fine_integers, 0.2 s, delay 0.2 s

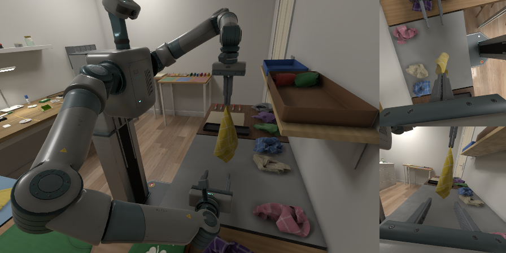R 520 -242 888, 0 98 -22, 100 0 1, 72. L 526 -3 1099, 0 0 -100, -100 6 0, 2. Camera 591 -769 1377, -27 85 -46, 96 28 -5
52023,-24233,88752,-13642,-13721,-11015,7152,52608,-330,109876,21542,-22837,-16,194

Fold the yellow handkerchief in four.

52036,-24236,88757,-13647,-13726,-11015,7152,51967,855,114852,23152,-21218,16,222
